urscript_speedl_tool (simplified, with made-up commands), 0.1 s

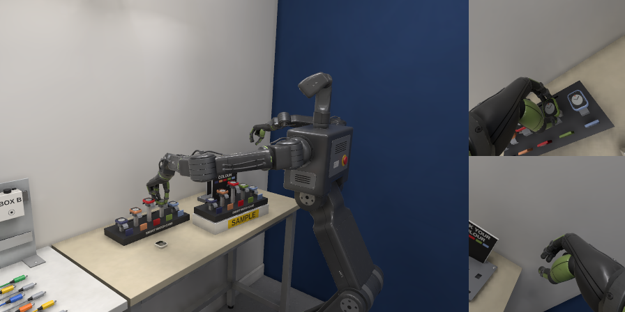R 127 370 1933, -30 93 23, -74 -38 56, 16, tips 15 31 125, 24 62 125, 6 62 125, -10 40 66, -22 39 59. L -303 547 1437, 5 100 6, 79 0 -61, 38, tips 15 -19 124, 24 -71 125, 7 -73 125, -10 -43 56, -22 -42 51. Base. Camera 657, 1 23 97, 100 -3 0

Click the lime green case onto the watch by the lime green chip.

right: speedl(in_tool([-0.001, -0.003, -0.003, 0.00, 0.00, 0.00]), a=5)
right: rq_move(212)
right: set_thumb([0.000, 0.000, 0.000])
right: set_index([0.000, 0.000, 0.000])
right: set_middle([0.000, 0.000, 0.000])
right: set_ring([0.000, 0.000, 0.000])
right: set_little([0.000, 0.000, 0.000])
left: speedl(in_tool([0.001, 0.003, -0.002, 0.00, 0.00, 0.00]), a=5)
left: rq_move(194)
left: set_thumb([0.000, 0.000, 0.000])
left: set_index([0.000, 0.000, 0.000])
left: set_middle([0.000, 0.000, 0.000])
left: set_ring([0.000, 0.000, 0.000])
left: set_little([0.000, 0.000, 0.000])
set_base([0.000, 0.000, 0.00])
